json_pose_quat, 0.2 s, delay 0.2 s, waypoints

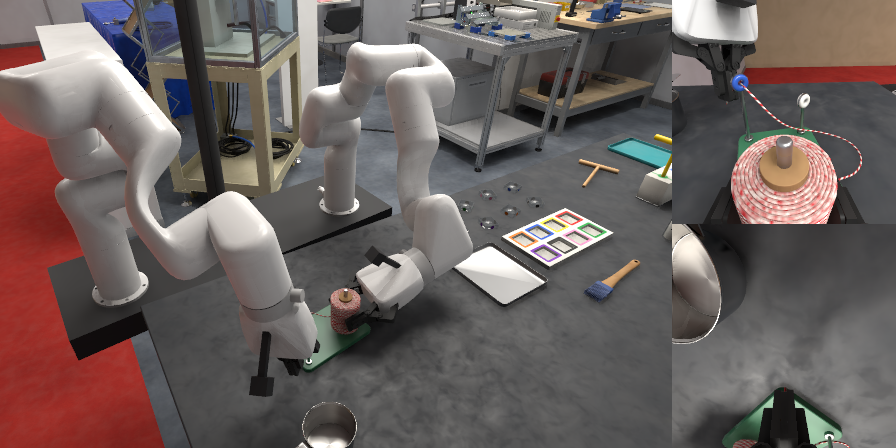R 593 -162 897, 1 20 -98, -74 -66 -14, 0. L 536 -5 871, -14 -95 -27, -99 14 0, 55. Camera 1011 -389 1484, -66 49 -56, 59 81 1
{"right": {"position": [0.593, -0.162, 0.897], "rotation": [0.094, -0.909, 0.404, 0.035], "gripper": 0.000}, "left": {"position": [0.536, -0.005, 0.871], "rotation": [0.457, 0.523, -0.602, 0.394], "gripper": 0.055}}

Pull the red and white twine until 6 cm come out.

{"right": {"position": [0.594, -0.163, 0.898], "rotation": [0.094, -0.910, 0.402, 0.033], "gripper": 0.030}, "left": {"rotation": [0.459, 0.523, -0.602, 0.392], "gripper": 0.089}}
